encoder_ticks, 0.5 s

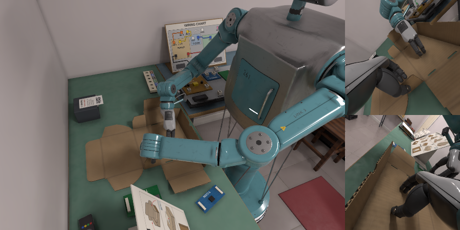R joints 23 29 -35 102 54 -67 -35, 417 -115 17, 0 0 -100, 37 93 0, 53, tips 15 12 124, 21 80 125, 4 80 125. L joints 70 7 -74 46 97 -62 -68, 544 0 70, 1 0 -100, 7 100 0, 20, tips 15 -29 124, 21 -64 126, 4 -64 125. Torso joints 330. Base. Camera 662 467 728, -29 -68 -67, -92 39 1
2310,2378,1649,3206,2661,1290,1655,53,15,12,124,21,80,125,4,80,125,2845,2128,1202,2575,3152,1345,1278,20,15,-29,124,21,-64,126,4,-64,125,330,0,0,2048

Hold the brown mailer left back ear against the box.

2305,2376,1647,3189,2663,1303,1641,51,16,16,124,20,81,126,4,81,126,2844,2119,1205,2554,3154,1345,1265,20,15,-29,125,21,-64,126,4,-64,125,329,0,0,2048
